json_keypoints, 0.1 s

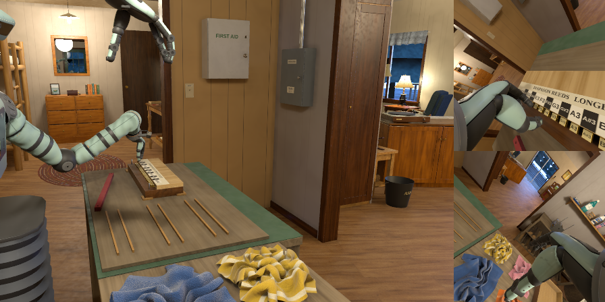R 379 -412 521, 0 0 -100, 100 0 0, 81, tips 13 -10 103, 18 89 104, 3 90 105. L 532 474 114, -4 2 -100, -45 -89 0, 14, tips 13 -21 104, 12 -58 105, 6 -37 62. Base. Camera 251 -1079 506, 40 89 -23, 91 -41 1
{"right": {"points": [379.1, -412.7, 641.1, 328.8, -412.3, 521.1, 429.4, -412.3, 521.1], "thumb": [12.6, -10.3, 103.3], "index": [17.8, 89.0, 104.3], "middle": [3.4, 89.6, 105.3]}, "left": {"points": [536.2, 471.8, 233.6, 524.4, 459.2, 113.6, 539.4, 489.2, 113.7], "thumb": [13.0, -21.3, 104.3], "index": [12.3, -58.1, 105.1], "middle": [5.6, -36.7, 62.0]}, "base": [0.0, 0.0, 0.000]}

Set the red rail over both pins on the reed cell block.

{"right": {"points": [379.4, -412.5, 640.7, 329.1, -412.1, 520.7, 429.7, -412.2, 520.7]}, "left": {"points": [542.0, 450.4, 237.2, 528.0, 440.1, 117.2, 550.5, 464.9, 117.2], "thumb": [13.2, -21.9, 104.3], "index": [12.1, -57.9, 105.1], "middle": [5.5, -37.1, 61.3]}, "base": [0.0, -0.1, 0.000]}
